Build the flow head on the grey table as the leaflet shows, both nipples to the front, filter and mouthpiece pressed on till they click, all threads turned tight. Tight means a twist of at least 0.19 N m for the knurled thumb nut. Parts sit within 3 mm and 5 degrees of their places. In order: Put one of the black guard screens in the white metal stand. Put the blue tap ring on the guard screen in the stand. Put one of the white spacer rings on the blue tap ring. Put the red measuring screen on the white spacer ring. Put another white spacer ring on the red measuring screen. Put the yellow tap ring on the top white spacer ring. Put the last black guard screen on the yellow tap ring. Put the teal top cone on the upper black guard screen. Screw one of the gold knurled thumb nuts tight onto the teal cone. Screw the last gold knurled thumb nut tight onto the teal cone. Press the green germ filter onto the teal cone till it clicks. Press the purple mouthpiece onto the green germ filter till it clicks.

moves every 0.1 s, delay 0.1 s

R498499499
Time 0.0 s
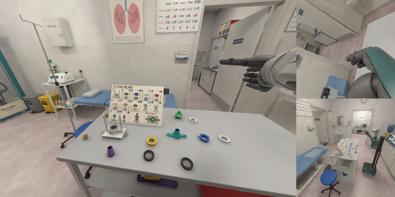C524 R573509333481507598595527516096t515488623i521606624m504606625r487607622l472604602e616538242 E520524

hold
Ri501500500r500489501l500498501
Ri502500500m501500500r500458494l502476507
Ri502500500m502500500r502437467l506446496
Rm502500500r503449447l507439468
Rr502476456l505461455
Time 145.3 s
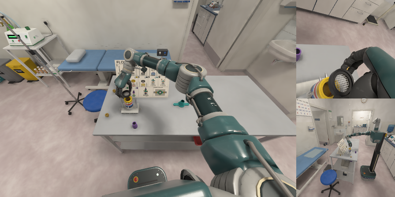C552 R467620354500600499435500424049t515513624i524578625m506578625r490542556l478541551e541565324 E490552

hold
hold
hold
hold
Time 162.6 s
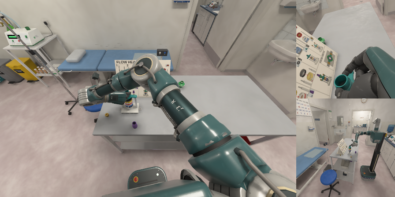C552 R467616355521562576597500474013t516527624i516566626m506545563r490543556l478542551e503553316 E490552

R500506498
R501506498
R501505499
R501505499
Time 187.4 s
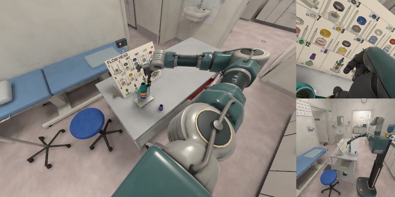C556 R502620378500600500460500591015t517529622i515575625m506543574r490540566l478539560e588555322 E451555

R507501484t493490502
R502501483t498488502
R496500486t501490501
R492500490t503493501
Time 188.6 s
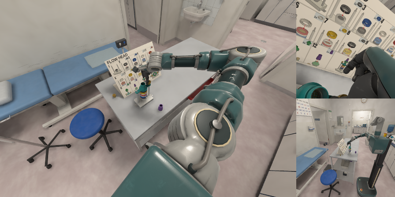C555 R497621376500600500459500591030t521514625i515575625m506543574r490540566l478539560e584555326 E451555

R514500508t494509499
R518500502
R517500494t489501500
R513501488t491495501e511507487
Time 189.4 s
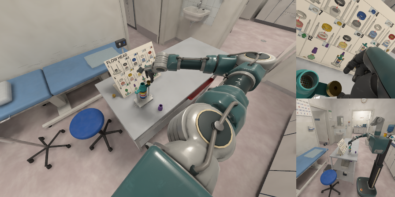C556 R503621373500600500459500591025t508519624i515575625m506543574r490540566l478539560e589557320 E451555

R490500493t505496501
R489500497t506499500
R488499501t505501500
R489499506t504504500
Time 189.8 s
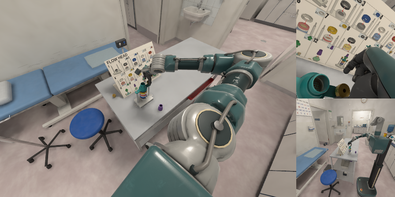C556 R499621372500600500459500591032t514512624i515575625m506543574r490540566l478539560e586556323 E451555

R492499510t503505500
R496500512t501507500
R503499513t499509500
R509500513t496510499
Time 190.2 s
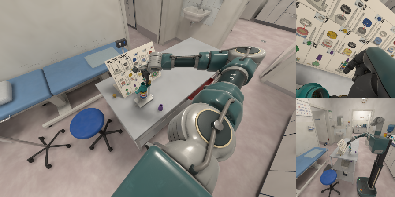C556 R497621376500600499459501591030t521514625i515575625m506543574r490540566l478539560e584555326 E451555

R514500508t494509499
R518500502
R517500494t489501500
R513501488t490494500
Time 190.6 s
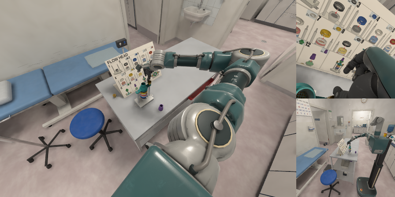C556 R502620378500600500460500591014t517530623i515575625m506543574r490540566l478539560e588556322 E451555

R507501484t493490501
R502501484t497488501
R496500486t500490501
R493500489t503492501
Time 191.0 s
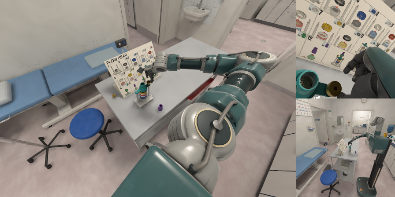C556 R503621373500600500459500591026t509518624i515575625m506543574r490540566l478539560e589556320 E451555

R492500488t505495501
R493499488t505498501
R496499491t504502500
Rt502504500
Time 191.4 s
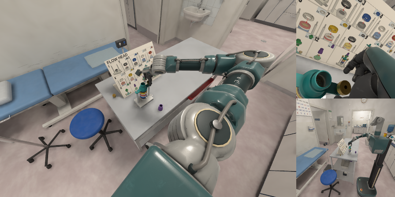C556 R500621369500600500459500591030t514514625i515575625m506543574r490540566l478539560e589556321 E451555

Rt501504500
Rt500503500
R499499500
R497500503
R495500507
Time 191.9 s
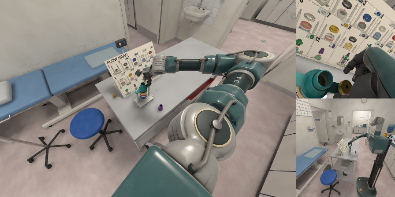C556 R500621369500600500459500591026t515518624i515575625m506543574r490540566l478539560e588555322 E451555

R493500509
R491499509
R492499511
R495500513t500508499
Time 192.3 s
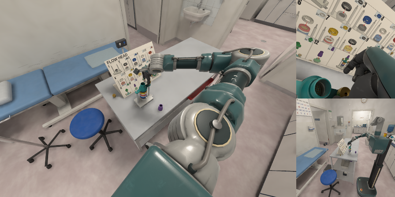C555 R497621373500600499459501591033t516511625i515575625m506543574r490540566l478539560e585555325 E451555

R502500514t498510499
R509500513t496512499
R514500508t493508499
R518500502t490506499
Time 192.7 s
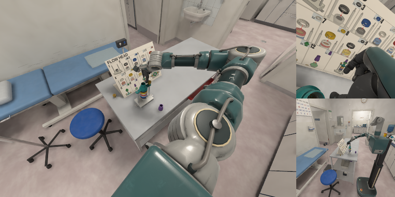C556 R499621378500600500459500591022t521522624i515575625m506543574r490540566l478539560e586555325 E451555

R516500493t492499500e513506486
R512501487t494494501
R505500485t497492501
R500500485t500492501
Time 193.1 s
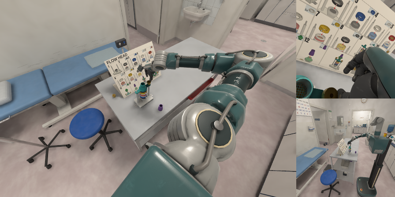C556 R503621376500600500459500591019t511525623i515575625m506543574r490540566l478539560e589556320 E451555

R495499487t501494501
R492499489t504495501
R491499489t505497501
R492500488t506499500
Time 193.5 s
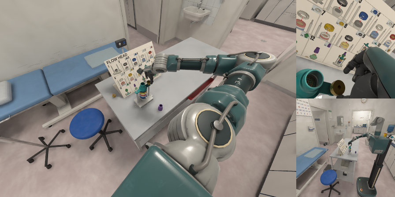C556 R502621371500600500459500591028t510516624i515575625m506543574r490540566l478539560e588556321 E451555

R496500491t505501500
Rt502502500
Rt500502500
hold
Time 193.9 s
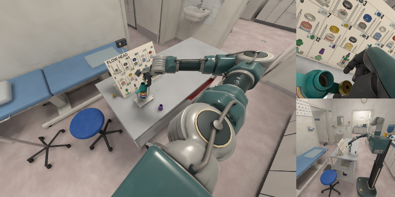C556 R500621369500600500459500591027t516517625i515575625m506543574r490540566l478539560e589556321 E451555

R499499499
R497499503t500501500
R495499508
R493500509
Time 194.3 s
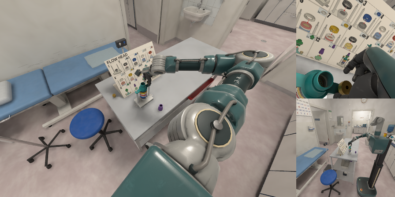C556 R500621370500600500459500591026t515518625i515575625m506543574r490540566l478539560e587556322 E451555

R491500508
R492500510
R496499513t499508499
R502499515t498509499
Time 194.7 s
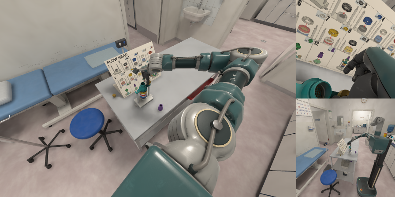C555 R497621374500600499459501591032t518512625i515575625m506543574r490540566l478539560e584555326 E451555

R508499514t495510499
R514500508t492507499
R518500501t489504499
R516500493t491499500
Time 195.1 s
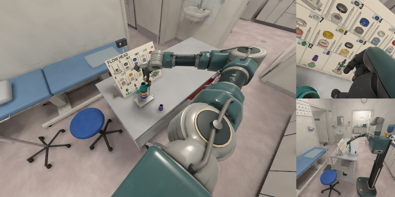C556 R500621378500600500460500591018t518526623i515575625m506543574r490540566l478539560e587555323 E451555

R512500487t493494501
R505500485t498493501
R500500486t500493501
R495500488t502494500
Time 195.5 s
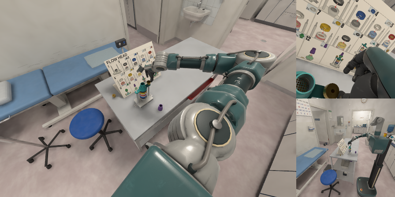C556 R504621374500600500459500591022t510522624i515575625m506543574r490540566l478539560e589556320 E451555

R493499489t504496500
R491499488t505498500
R492499488t506500501
R495500491
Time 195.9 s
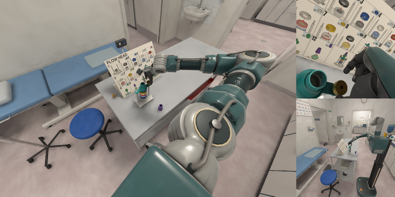C556 R501621370500600500459500591028t513516624i515575625m506543574r490540566l478539560e588555321 E451555

Rt502502500
Rt500502500
hold
R500499500
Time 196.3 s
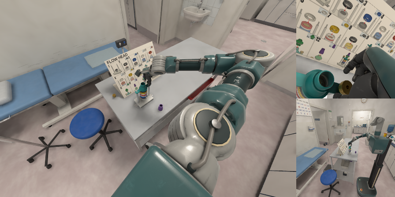C556 R500621369500600500459500591026t515518624i515575625m506543574r490540566l478539560e588555321 E451555

R498499504
R495499507
R492500508
R491499508
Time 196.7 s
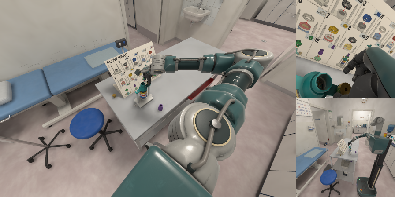C556 R499621371500600499459501591029t515515625i515575625m506543574r490540566l478539560e586555323 E451555

R493499511t501505500
R496499513t500508499
R501500515t498510499
R508500514t495511499
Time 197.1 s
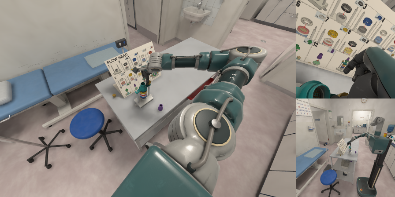C555 R497621375500600499459501591031t520513625i515575625m506543574r490540566l478539560e584554326 E451555

R514500508t493508499
R518500501t490504499e512504487
R516500493t491499500e513507486
R512500488t493494500e511506488
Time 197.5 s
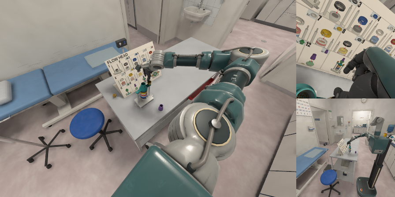C556 R502621378500600500459500591016t515528623i515575625m506543574r490540566l478539560e588556322 E451555

R505500485t497492501
R500500485t500492501
R495499488t502494501
R493500489t505496501
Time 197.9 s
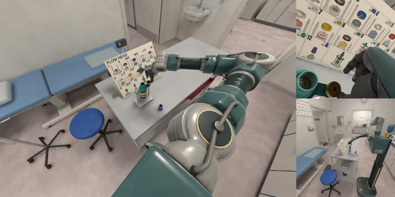C556 R503621373500600500459500591024t509519624i515575625m506543574r490540566l478539560e589557320 E451555

R491500488t506498501
R492499487t506500500
R495499491t504502500
Rt501502500
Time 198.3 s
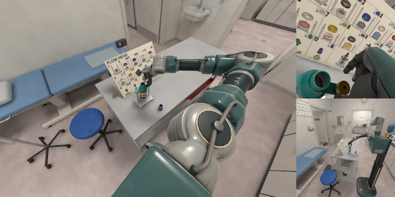C556 R500621369500600500459500591028t515516625i515575625m506543574r490540566l478539560e588556321 E451555

R501500499
hold
hold
hold
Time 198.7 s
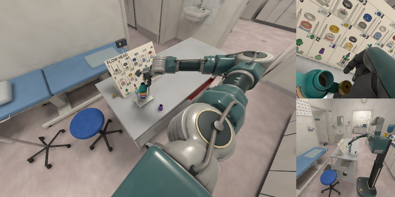C556 R500621369500600500459500591026t515518625i515575625m506543574r490540566l478539560e588556321 E451555

R502500497500484500500t500501500i500499500e509497491
R505500496500468500500t500506499i500495499m500500499r500500499l501500499
R508500496500461501500t500504500i500496500m500501500r501500500l501500500
R506498497500462501500t500504500i500497500m500500499
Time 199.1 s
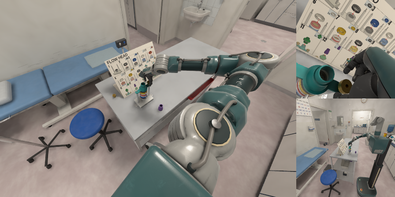C556 R502622368501600499435501576022t515521624i515572625m506543574r490540566l479539559e592555317 E451555

R503498499501464501500t499499500i499501500m500500501r500500501
R501499499501465501500t500502500i500497500m500499500
R501500499500464500500t499500500i499500500m500500501
R500500499500463500500
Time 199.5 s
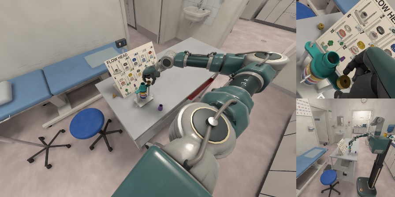C556 R503622368500600500406500535019t515523624i515571625m506543574r490540566l479539560e592554317 E451555

R499499499500466501500t500499500i500501500
R498499498500479501500
Re496492504
hold
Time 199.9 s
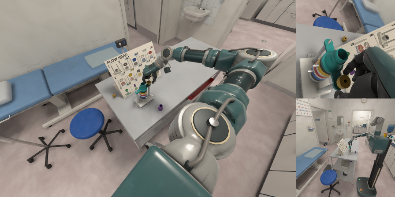C556 R503622368500600500400500497020t515522624i515572625m506543575r490540566l479539560e588554321 E451555

Re500493500
Re500494500
Re500494500
Re500494500
Rt500504500i500496500
R501499499500501500500t500510500i500491500
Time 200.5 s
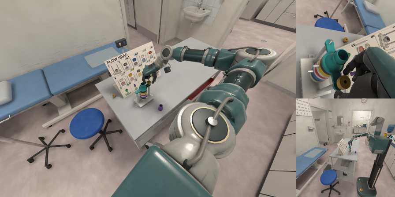C556 R503622368500600499400500498019t515523624i515571625m506543575r490540566l479539560e588554321 E451555

Rt500512500i500488500
R501499499500502500500t500503499i500497499m500500499r500500499
Rt501508497i502490497m500500498r500500498l500501498
R500500499501501500500t502516494i503483493m500500497r500500497l500500497
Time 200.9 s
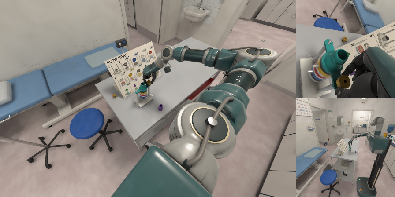C556 R503622368500600499400500500010t515529624i515566625m506544574r490540566l479539559e589554321 E451555

R500500499501504500500t502519494i503479493m500500497r500500497l501500497
R500499498500512500500t502519494m500500497r500500497l501500497
R501499498500520500500m500500497r500500497
R501499498500525500500m500500497r500500497l500500498
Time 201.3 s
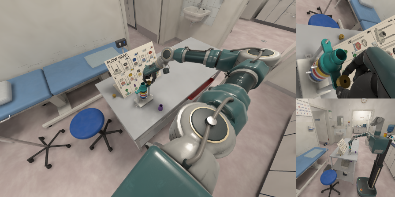C556 R503622368500600499401500515009t515530624i516565625m506544570r490540562l479539555e590553319 E451555

R501499498500527500500m500500497r500500497l500500498
R500499498500527500500
R500499498500527499500m500500497r500501497l500501498
R500500498500528499500
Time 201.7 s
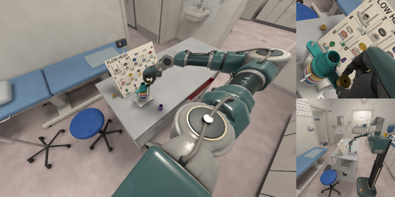C556 R503622368500600499414500551008t515531624i515565625m506544567r490540559l479540553e593551316 E451555

R500499499501525500500m500500497e502503499
R500499499501515500500r500501499l500501499
hold
Ri503480493m500501499r499501499l500501499
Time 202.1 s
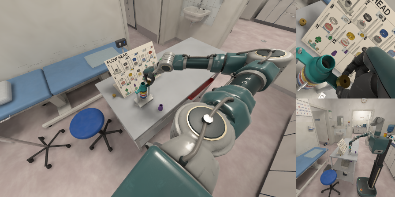C556 R503621368500600500428500569009t516530624i515565625m507544564r490541557l478541552e593552316 E451555

hold
R500499498500503500500
R501499498500511500500m500501499r500502499
R501499499500518500500
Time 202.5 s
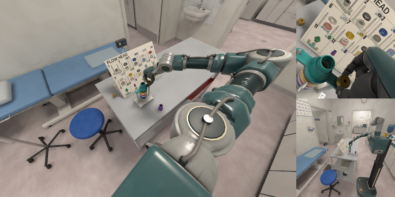C556 R503621368500600500432500573009t516530624i515565625m507545563r490542556l478541551e593552316 E451555

R500499499500521500500
R500499498500522500500
R500499498500522500500
R500500499500522500500
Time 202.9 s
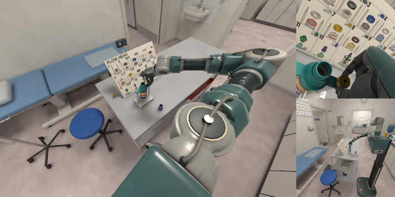C556 R503621368499600500457500591009t516530624i515565625m507545562r490543556l478541551e591552319 E451555

R500499498500522500500
R501499498500520499500
R501499499500512499500
hold
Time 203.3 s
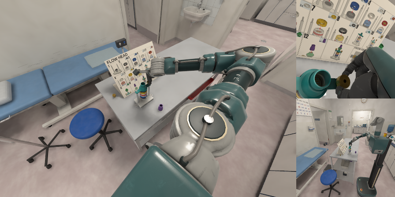C556 R504621368500600500482500598010t516530624i515564625m507545562r490543556l478541551e587553323 E451555

hold
R501500498500508500500
R501500498500517500500
R501500498500522500500
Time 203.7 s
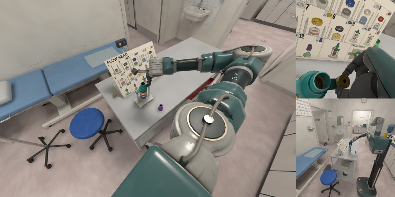C556 R503621368499600500494500600009t516530624i515564625m507545562r490543556l478541551e585553325 E451555

R501499498500522500500
R501499498500522499500t500519494
R501500498500520499500
R501500498500513499500
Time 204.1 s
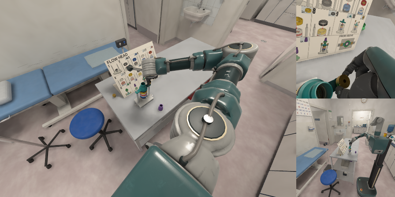C556 R504621368500600500524500597010t516530624i515564625m507545562r490543556l478541551e578554331 E451555

hold
R501499498500501500500
hold
hold
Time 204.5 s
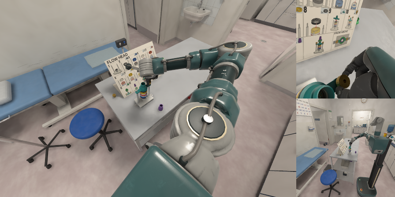C556 R504621368500600500529500596010t516530624i516565625m507545562r490543556l478541551e577554332 E451555

Rt500514495i502485495
R501499498t500505499i501495499
Rt500499500i500501500
Rt500499500i500501500
Rt500499500i500502500
R500499499500496500500t500498500i500502500
R499499499500479500500t500495500i500505500m500499502r500499501l500499501
